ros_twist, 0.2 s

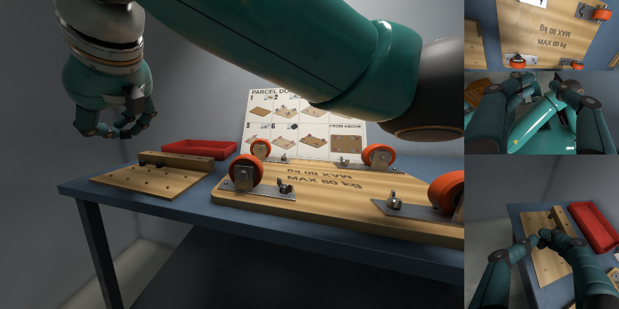R 439 240 134, 60 56 -57, 80 -49 36, 5, tips 0 -13 145, 12 3 145, -12 16 147. L 527 -16 269, -24 -27 -93, -5 -96 29, 22, tips 0 21 145, 12 -19 146, -12 -19 147. Base. Camera 190 11 158, 96 12 -25, 13 -99 0

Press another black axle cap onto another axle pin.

right_twist: {linear: {x: 0.000, y: 0.000, z: 0.000}, angular: {x: 0.00, y: 0.00, z: 0.00}}
right_gripper: {position: 0.000}
right_thumb: {thumb_x: 0.000, thumb_y: 0.000, thumb_z: 0.000}
right_index: {index_x: 0.000, index_y: 0.000, index_z: 0.000}
right_middle: {middle_x: 0.000, middle_y: 0.000, middle_z: 0.000}
left_twist: {linear: {x: 0.000, y: 0.000, z: 0.000}, angular: {x: 0.00, y: 0.00, z: 0.00}}
left_gripper: {position: 0.023}
left_thumb: {thumb_x: 0.000, thumb_y: 0.000, thumb_z: 0.000}
left_index: {index_x: 0.000, index_y: 0.000, index_z: 0.000}
left_middle: {middle_x: 0.000, middle_y: 0.000, middle_z: 0.000}
cmd_vel: {linear: {x: 0.008, y: -0.158}, angular: {z: 0.21}}
